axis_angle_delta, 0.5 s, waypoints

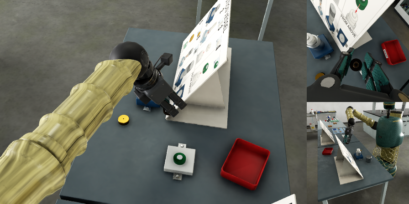R 877 17 141, 50 17 -85, 33 -95 0, 33. Base. Camera 692 -586 794, 15 68 -72, 98 -22 0

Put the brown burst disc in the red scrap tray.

position: 14.9 -11.4 -1.7; rotation: 0.05 -0.03 -1.00 8.3; gripper: 2.3
base: 0.0 0.0 0.0
